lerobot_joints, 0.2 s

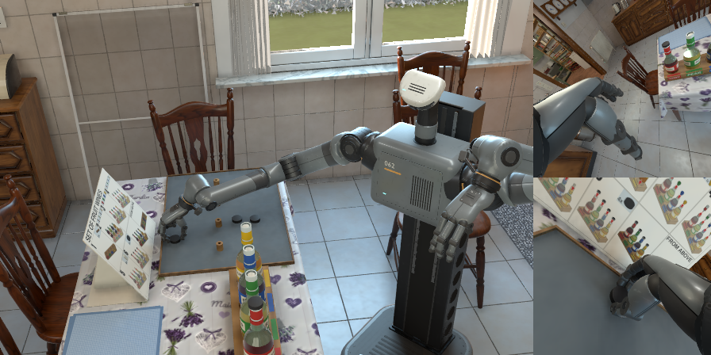R joints 6 57 5 73 37 -58 32, 518 -692 23, 0 0 -100, 74 -67 0, 34, tips 17 21 124, 26 71 124, 6 71 125, -13 40 67. L joints 57 114 -16 123 114 -78 32, 460 300 459, 1 -1 -100, -99 17 -1, 96, tips 17 13 122, 29 -106 123, 6 -107 125, -18 -107 121. Torso joints 588. Base. Camera 1532 725 1321, -62 -58 -53, -66 75 -4
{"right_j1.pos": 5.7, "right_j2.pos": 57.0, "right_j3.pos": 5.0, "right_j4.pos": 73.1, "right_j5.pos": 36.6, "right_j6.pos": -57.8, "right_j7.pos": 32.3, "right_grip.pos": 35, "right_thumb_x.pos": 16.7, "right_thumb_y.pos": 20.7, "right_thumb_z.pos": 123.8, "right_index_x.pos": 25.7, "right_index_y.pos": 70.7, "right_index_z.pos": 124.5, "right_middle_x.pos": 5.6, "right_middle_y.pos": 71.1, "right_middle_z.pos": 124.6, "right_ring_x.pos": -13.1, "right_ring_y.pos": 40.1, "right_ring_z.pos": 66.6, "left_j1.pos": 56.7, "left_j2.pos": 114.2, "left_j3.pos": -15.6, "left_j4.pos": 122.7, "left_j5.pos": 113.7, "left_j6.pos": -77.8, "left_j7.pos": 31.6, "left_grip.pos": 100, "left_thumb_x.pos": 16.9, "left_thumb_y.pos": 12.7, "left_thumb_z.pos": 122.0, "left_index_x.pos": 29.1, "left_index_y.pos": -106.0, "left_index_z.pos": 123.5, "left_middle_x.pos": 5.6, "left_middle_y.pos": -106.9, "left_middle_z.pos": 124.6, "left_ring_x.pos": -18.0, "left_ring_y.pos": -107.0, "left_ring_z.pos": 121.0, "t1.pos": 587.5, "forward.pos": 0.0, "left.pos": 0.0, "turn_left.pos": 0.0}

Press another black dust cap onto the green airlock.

{"right_j1.pos": 5.8, "right_j2.pos": 56.8, "right_j3.pos": 4.8, "right_j4.pos": 72.6, "right_j5.pos": 36.5, "right_j6.pos": -57.4, "right_j7.pos": 32.2, "right_grip.pos": 16, "right_thumb_x.pos": 20.7, "right_thumb_y.pos": 56.7, "right_thumb_z.pos": 110.8, "right_index_x.pos": 24.7, "right_index_y.pos": 55.7, "right_index_z.pos": 120.5, "right_middle_x.pos": 5.6, "right_middle_y.pos": 56.1, "right_middle_z.pos": 118.6, "right_ring_x.pos": -13.1, "right_ring_y.pos": 40.1, "right_ring_z.pos": 63.7, "left_j1.pos": 56.7, "left_j2.pos": 113.5, "left_j3.pos": -15.4, "left_j4.pos": 122.6, "left_j5.pos": 113.2, "left_j6.pos": -78.3, "left_j7.pos": 31.9, "left_grip.pos": 100, "left_thumb_x.pos": 16.9, "left_thumb_y.pos": 12.7, "left_thumb_z.pos": 122.0, "left_index_x.pos": 29.1, "left_index_y.pos": -106.0, "left_index_z.pos": 123.5, "left_middle_x.pos": 5.6, "left_middle_y.pos": -106.9, "left_middle_z.pos": 124.6, "left_ring_x.pos": -18.0, "left_ring_y.pos": -107.0, "left_ring_z.pos": 121.0, "t1.pos": 587.3, "forward.pos": 0.1, "left.pos": -0.2, "turn_left.pos": 0.0}
